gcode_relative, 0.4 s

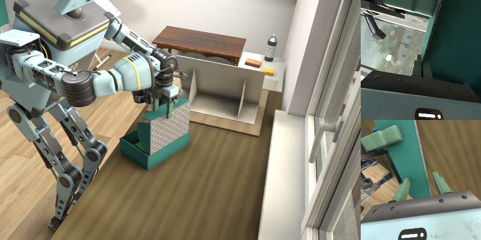R 567 -103 238, 0 0 -100, 94 -33 0, 60. L 576 -4 226, 93 -31 21, 20 -7 -98, 2. Base. Camera 1047 -1182 1002, -29 78 -56, 92 39 7

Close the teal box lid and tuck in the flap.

T1 G91 G1 X0.0 Y0.0 Z0.0 A0.0 B0.0 C0.0 S59.6
T2 G91 G1 X-1.4 Y0.5 Z-0.1 A0.0 B0.0 C0.0 S27.5
